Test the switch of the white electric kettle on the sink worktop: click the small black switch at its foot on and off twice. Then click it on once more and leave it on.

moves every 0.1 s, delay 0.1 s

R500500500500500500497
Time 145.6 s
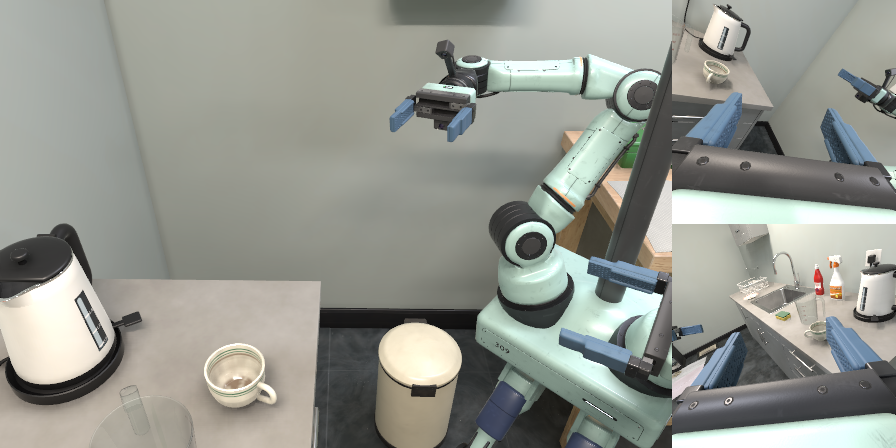C536 R535601458448507415415508553094e637598486 L571614370419507558552462577094e676591380

R492503499501501499500
R479507498503502498493
R463512495505504496500
R450516494507505494495
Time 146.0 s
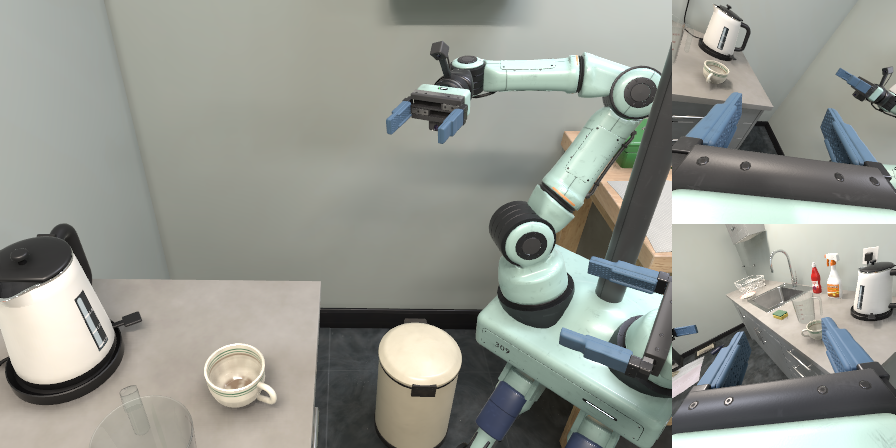C536 R528603457446511416417509555084e632595486 L571614370419507558552462577094e676591380

R443519492508506493500
R440522491508506493494
R440523490508506494500
R440524490508507494494
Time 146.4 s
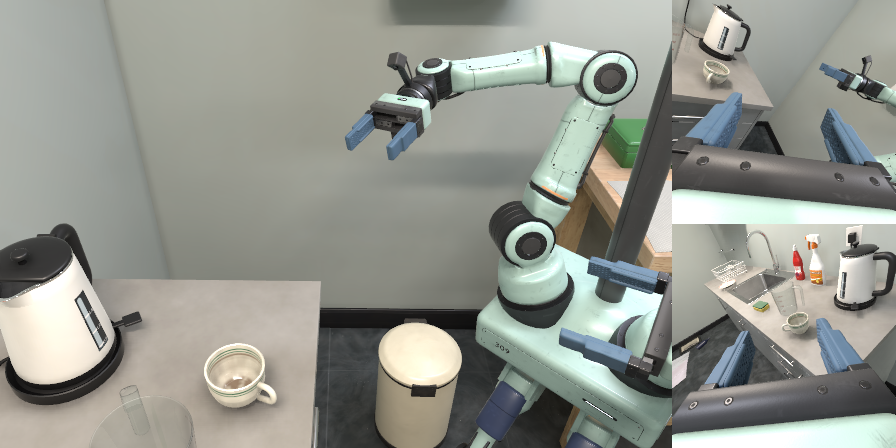C536 R510609454443522421421510560073e619589486 L571614370419507558552462577094e677591380

R441524490508507493500
R442525489508507493494
R443526488508507493500
R443527487508507494495
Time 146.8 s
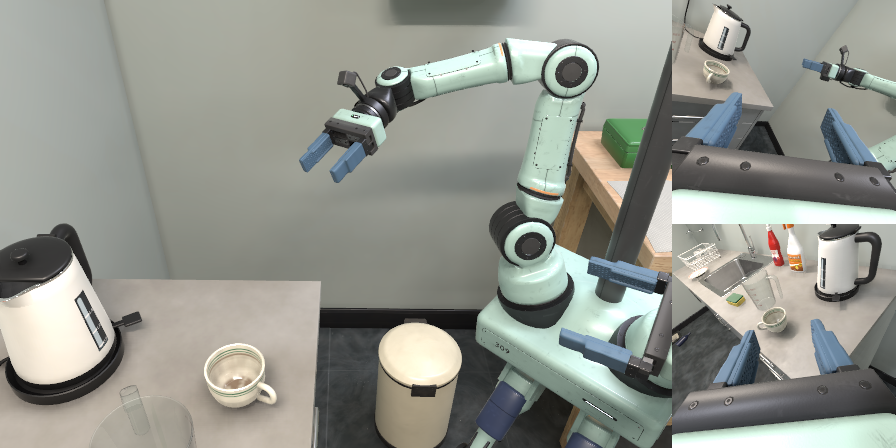C536 R487619449439536430427510568061e596584483 L571614370419507558552462577094e677591380

R444527486508507494500
R444527485508507494494
R445528485508507493500
R446529484508507493495
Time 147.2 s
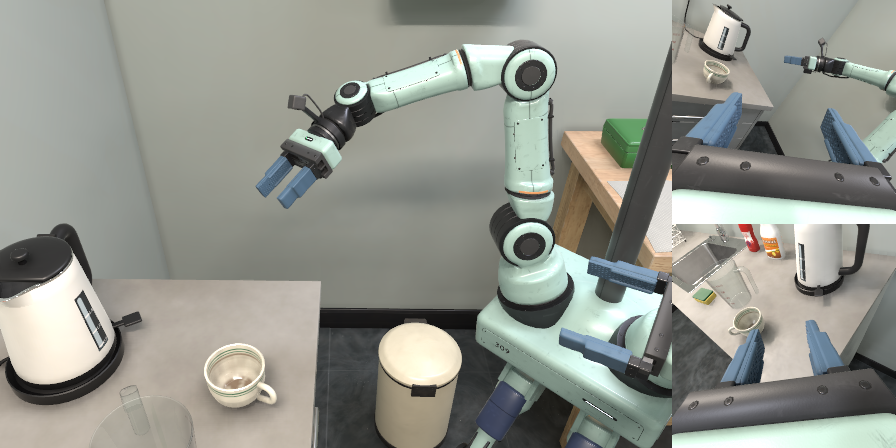C536 R467630444437548439434508574050e577585481 L571614370419507558552462577094e677591380

R446530484508507493500
R447530483508507494500
R448531482508506494500
R449531481509506494500
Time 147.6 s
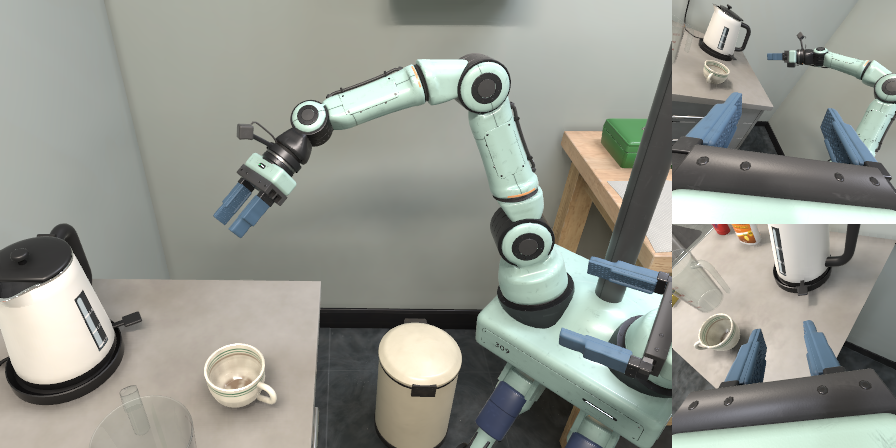C536 R448641437438559449440506580045e557592479 L571614370419507558552462577094e677591380

R449532481509507494500
R449532480508507494500
R455529482507507494500
R465524485506505495500
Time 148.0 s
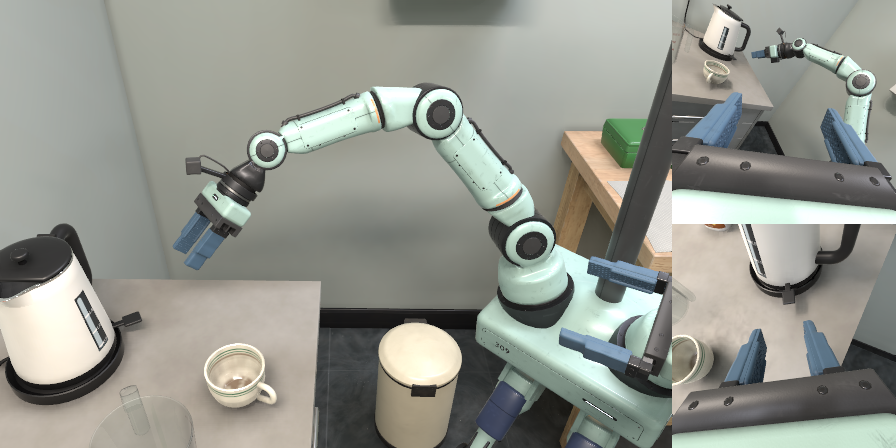C536 R430652430440569460446502584045e537604473 L571614370419507558551462577094e677591380

R478515490
R489507496502502499500
hold
hold
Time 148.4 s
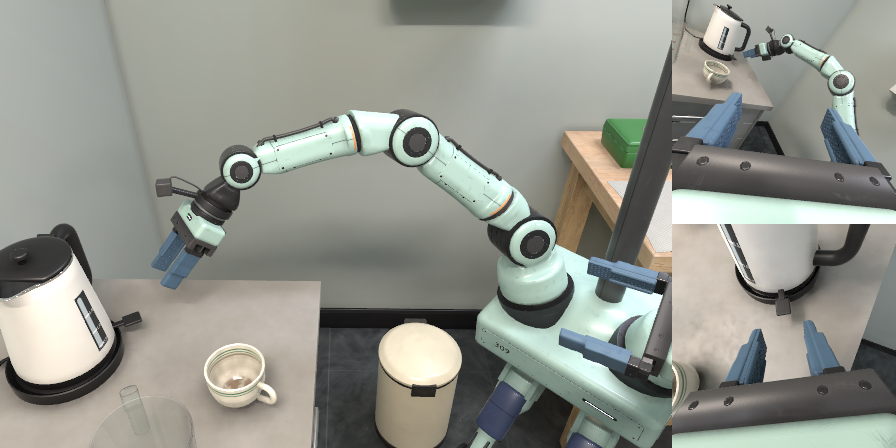C536 R424656428441572464449501586045e531611469 L571614370419507558552462577094e676591380

hold
R491511494500500501497
R482523488500500501496
R475534482500500501500
R472535482500501502497
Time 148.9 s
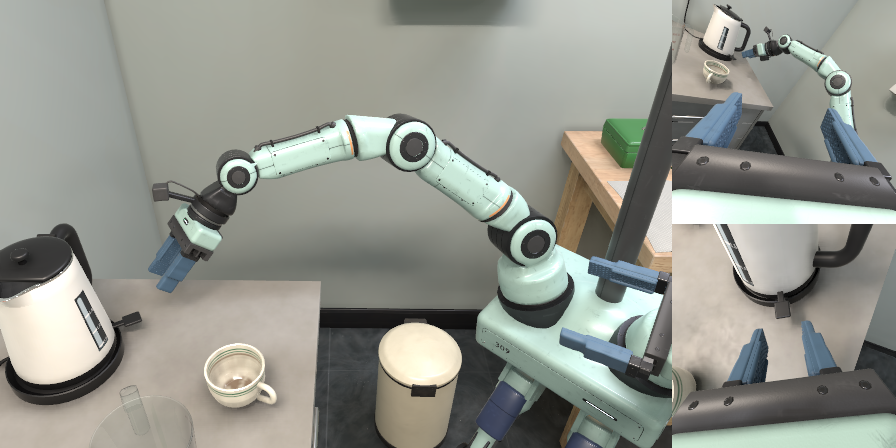C536 R420661425440572464449500586041e526617465 L571614370419507558552462577094e676591380

R475531484
R480525488500501502497
R486517491
R490511494500500500497
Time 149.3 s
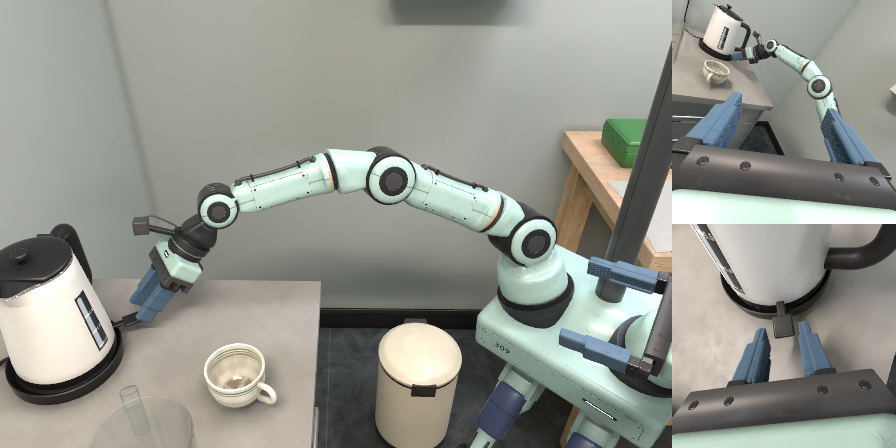C536 R412672420439571465450499587035e520629460 L571614370419507558552462577094e676591380

hold
R498502499500500500500
hold
R500500500500500501497
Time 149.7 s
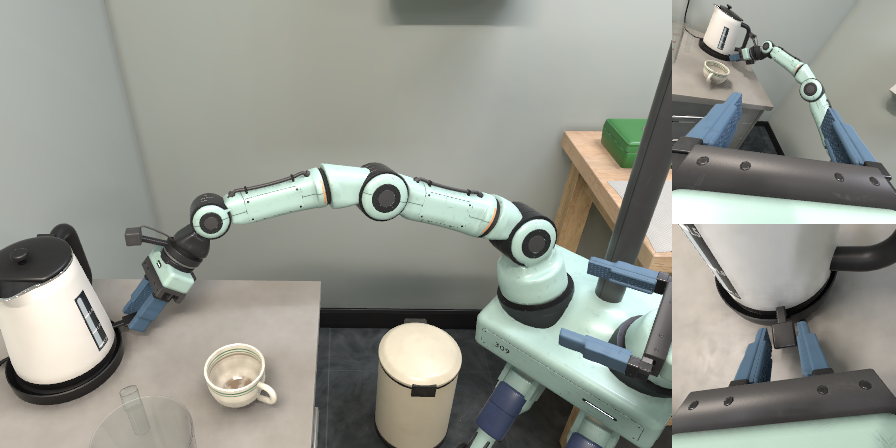C536 R410674419439571465450499587032e519632459 L571614370419507558552462577094e676591380

R500500500500500500500
R500501500500500500497
hold
R500500500500500500497
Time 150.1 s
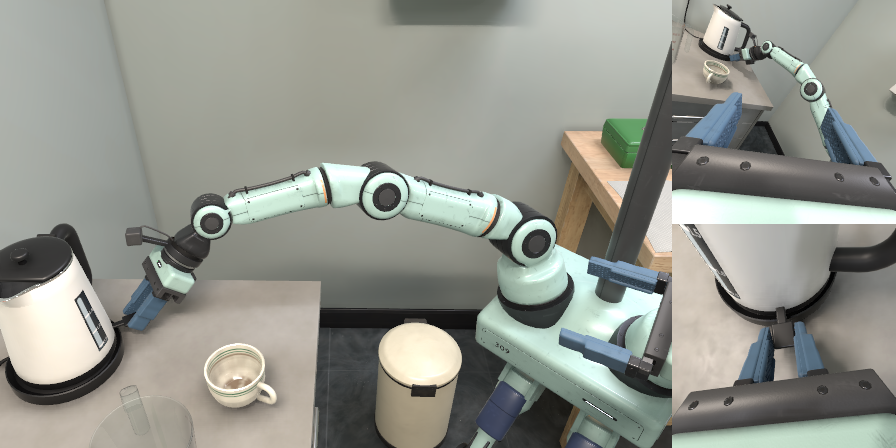C536 R410674419438571465450499587027e519632459 L571614370419507558552462577094e676591380

hold
hold
R500500500500500500496
R500500500500500500509
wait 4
R500505500
R499510500
R499513499
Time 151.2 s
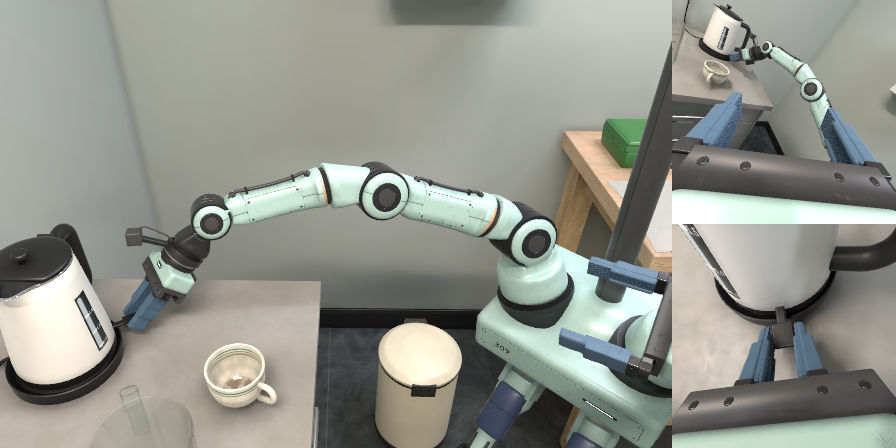C536 R410674419438570465450499587026e519632459 L571614370419507558552462577094e676591380

R499513499
hold
hold
hold
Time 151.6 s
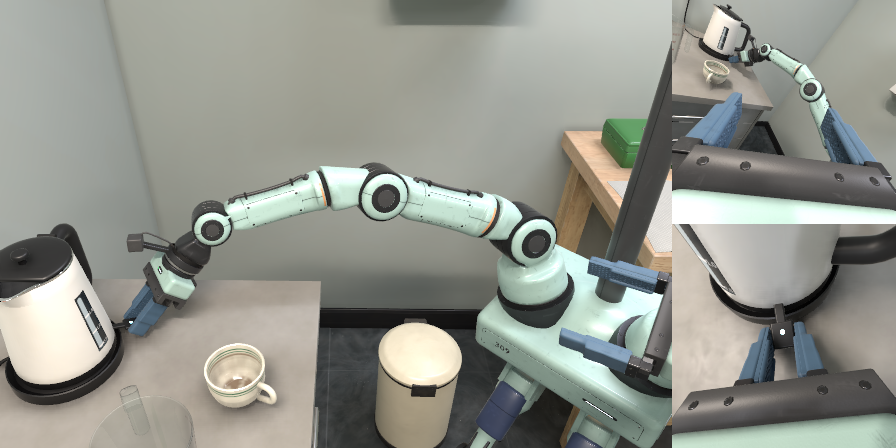C536 R410677418438570465450499587026e518632459 L571614370419507558552462577094e676591380

R501498500
R501493500
R501489501
R501486501
R501488500
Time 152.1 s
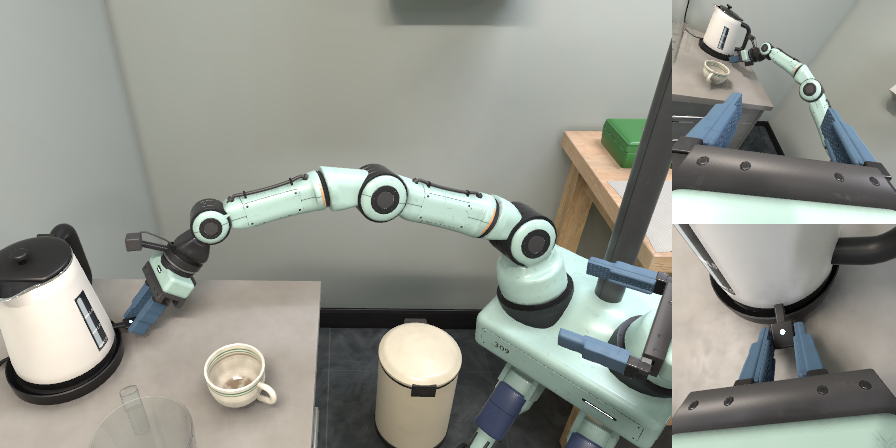C536 R410675419439571465450500587026e518632458 L571614370419507558552462577094e676591380

hold
hold
R499504499
R499510499
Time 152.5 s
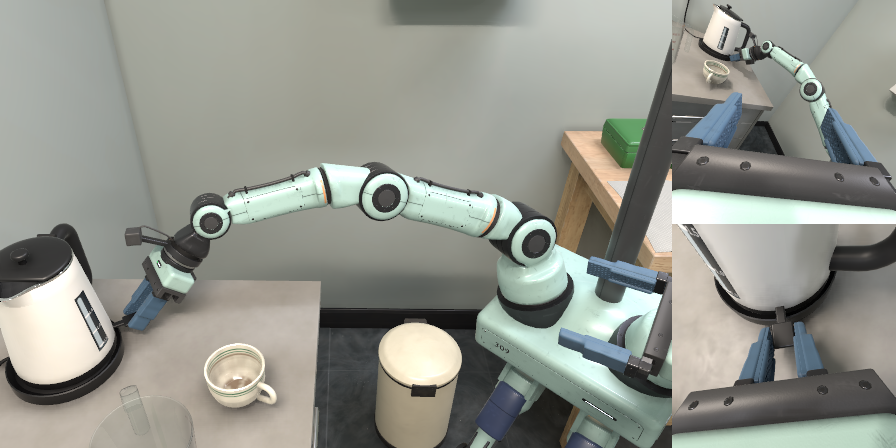C536 R410674419439571465450499587026e519632458 L571614370419507558552462577094e676591380

R499515499
R499517499
hold
R500507500
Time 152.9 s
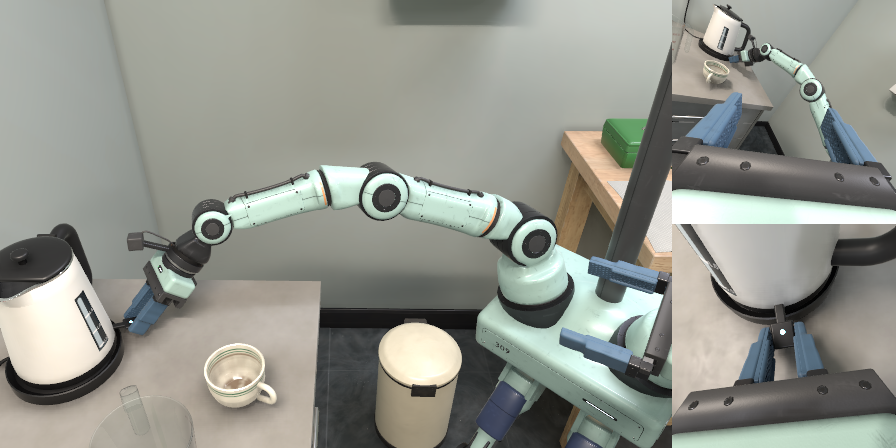C536 R410677418438570465450500587026e518632459 L571614370419507558552462577094e676591380

hold
hold
hold
R501499500
R501493501
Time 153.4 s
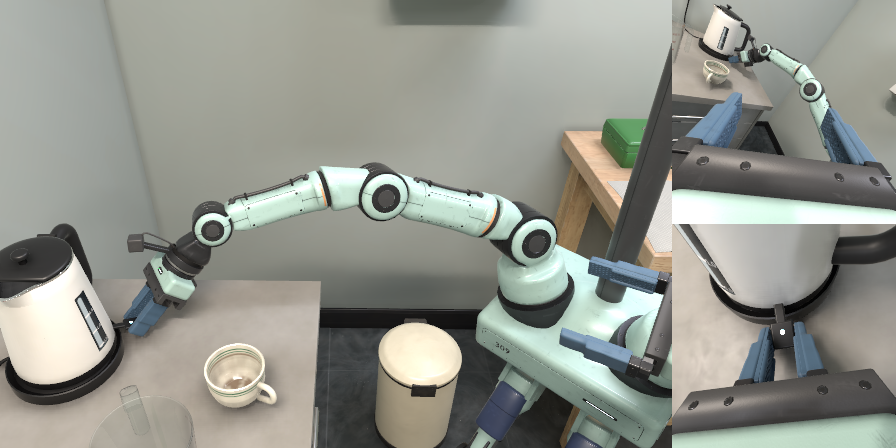C536 R410677418438570465450499587026e518632459 L571614370419507558552462577094e676591380

R502488501
R502486501
R501488500
R500495500
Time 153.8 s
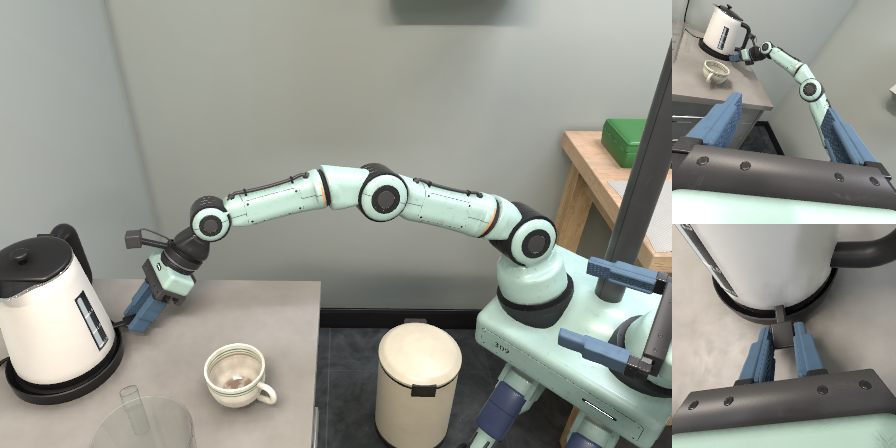C536 R410674419439571465450499587026e519632458 L571614370419507558552462577094e676591380

hold
hold
hold
hold
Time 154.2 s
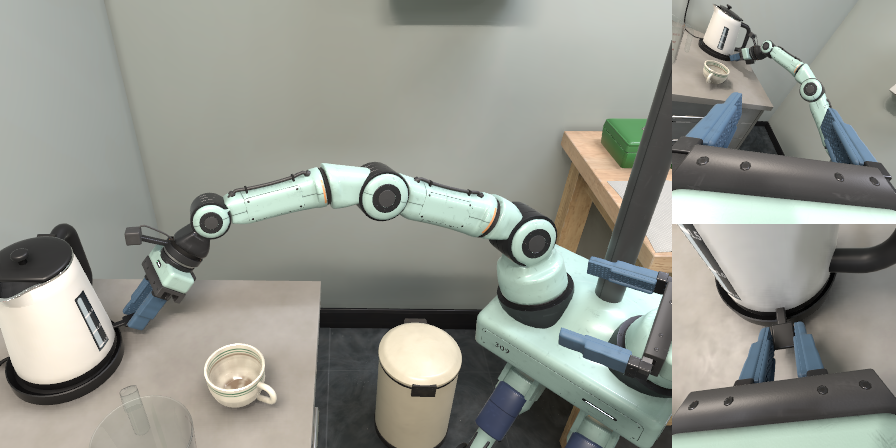C536 R410673419438571465450499587026e519632458 L571614370419507558552462577094e676591380

R500506500
R499512500
R499516500
R499517500
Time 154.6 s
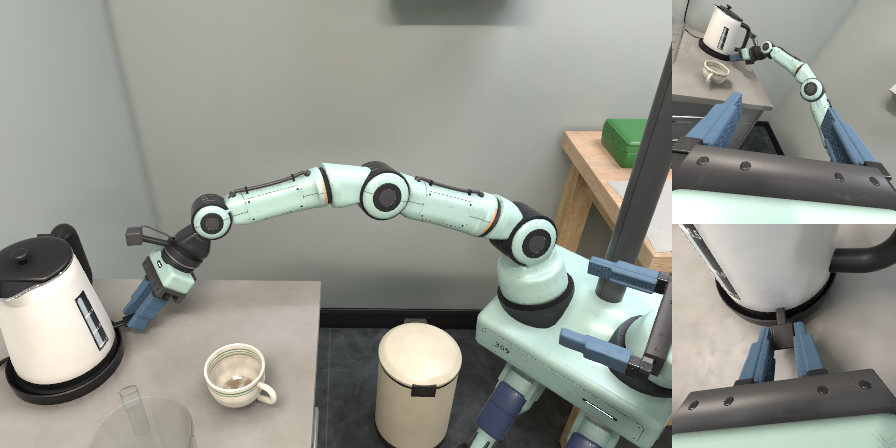C536 R410675419438570465450499587026e518632459 L571614370419507558552462577094e676591380

R500512500
hold
hold
hold
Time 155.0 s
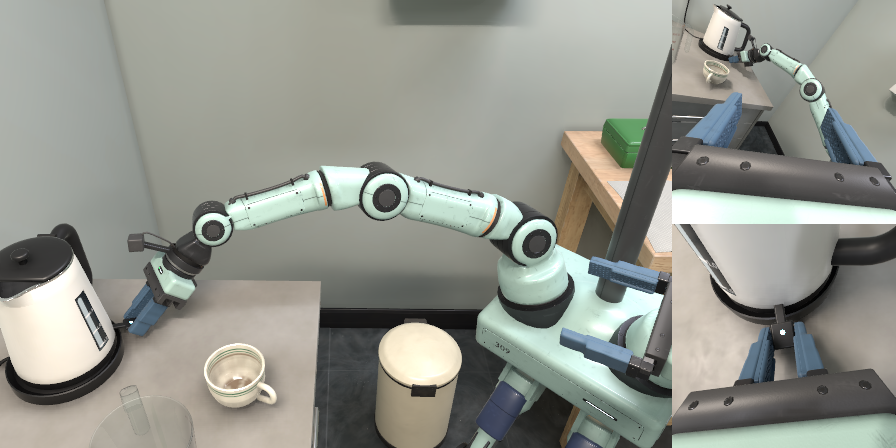C536 R410677418437570465450499587026e518632459 L571614370419507558552462577094e676591380

hold
R500506500501499499525
hold
R500505500500500499500
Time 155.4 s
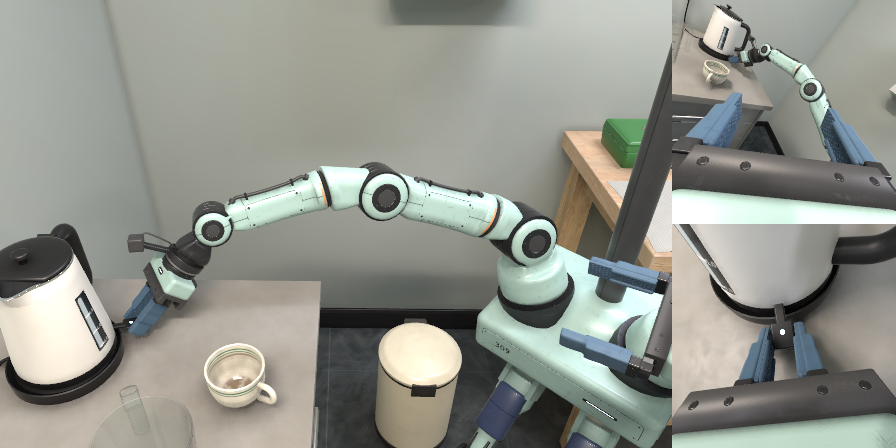C536 R410678418438570465450499586047e518633459 L571614370419507558552462577094e676591380

hold
R502498501500500500511
R508490505
R516480510500500500518
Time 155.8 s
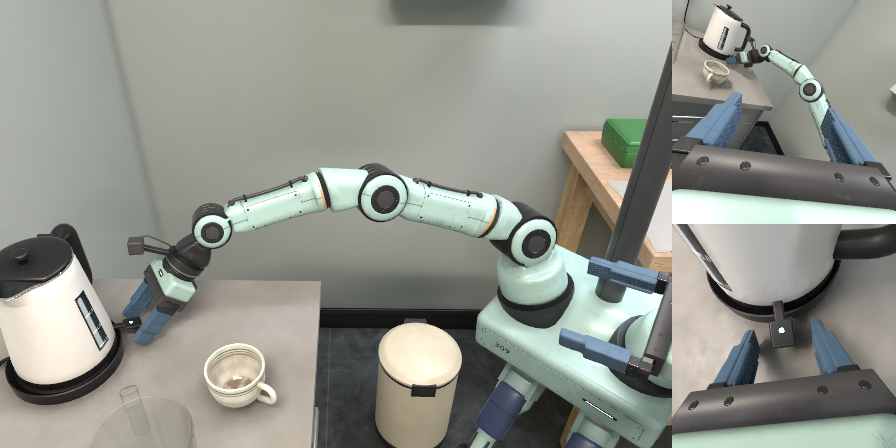C536 R410678419438570465450499586062e519631459 L571614370419507558552462577094e676591380

R525466515
R532458518500500500514e528451523
R534452519
R534453519
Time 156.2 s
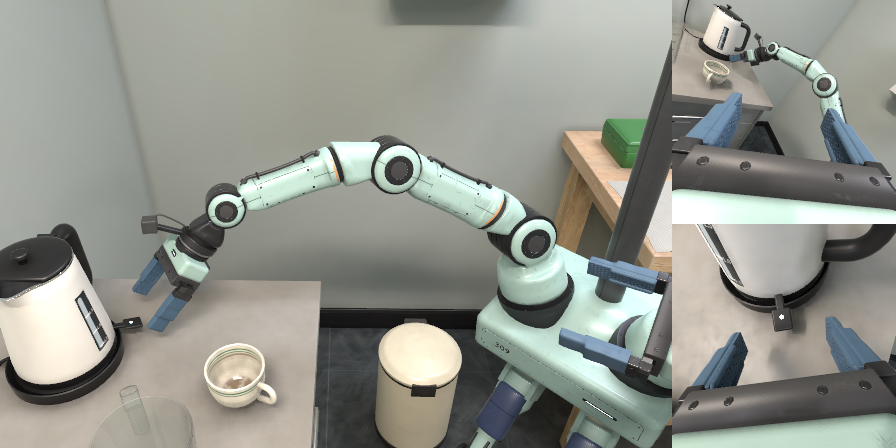C536 R419666424438570465450499587094e528614467 L571614370419507558552462577094e676591380

R528459516500500499500
R521469512
R512482507
hold
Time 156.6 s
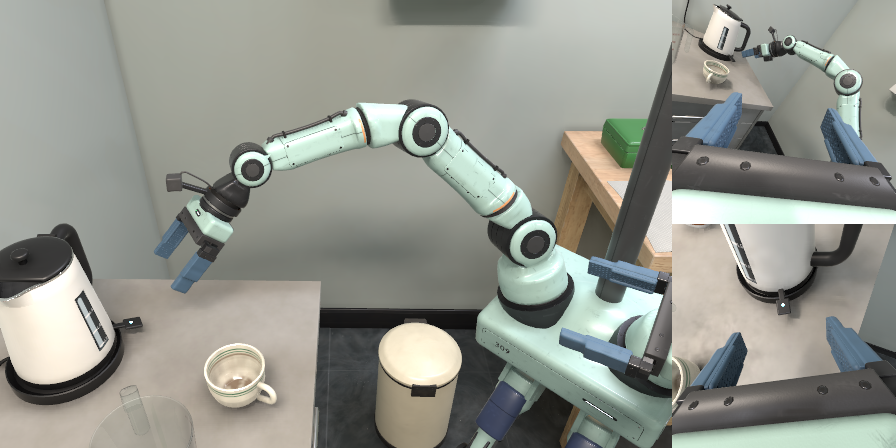C536 R428652430438570465450499587094e537605471 L571614370419507558552462577094e676591380

hold
hold
hold
hold
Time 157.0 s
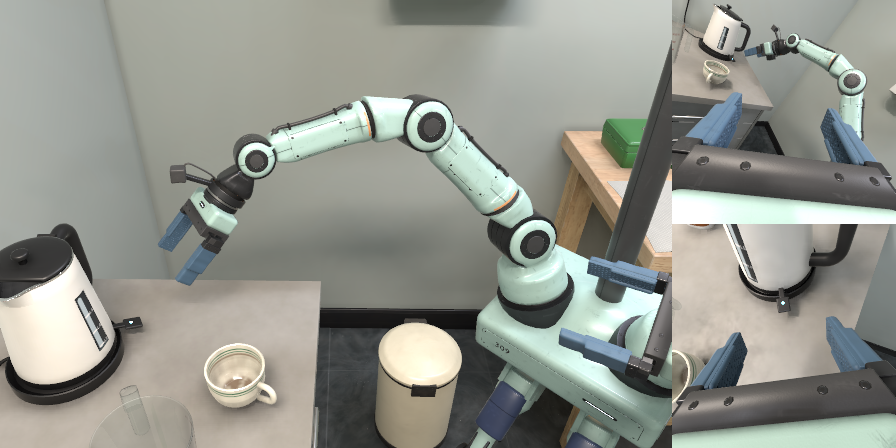C536 R429651430438571465450500587094e537605471 L571614370419507558552462577094e676591380

hold
hold
hold
hold
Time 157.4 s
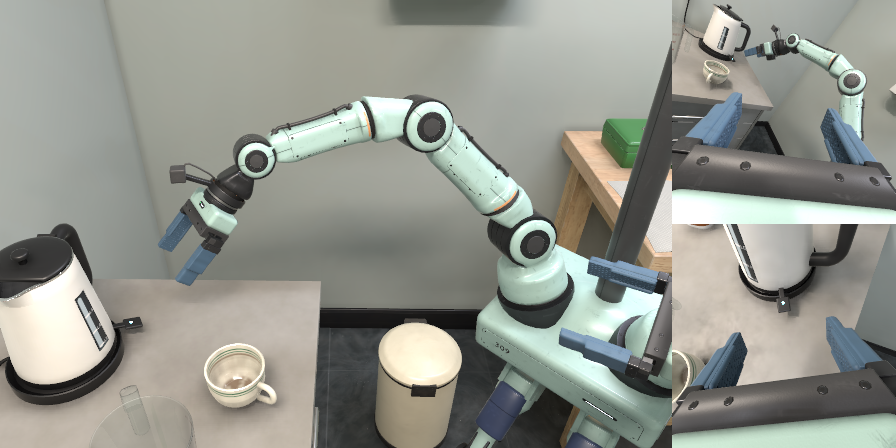C536 R429651430438571465450500587094e537605471 L571614370419507558552462577094e676591380

hold
hold
hold
hold
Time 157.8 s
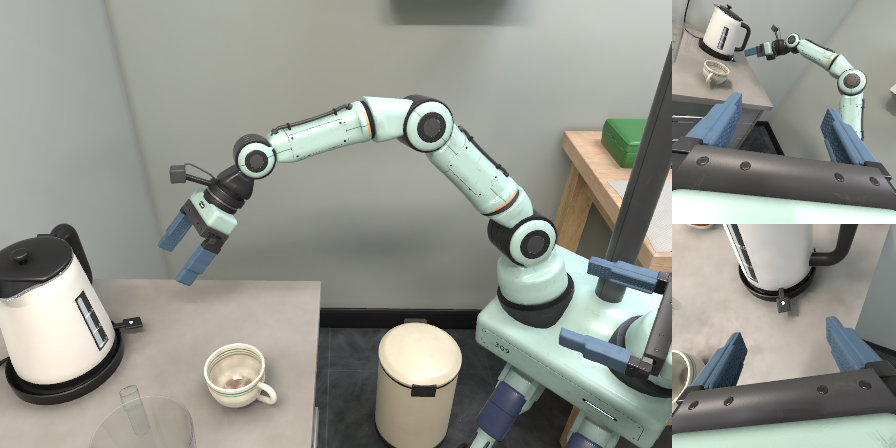C536 R429651430438571465450500587094e537605471 L571614370419507558552462577094e676591380

done
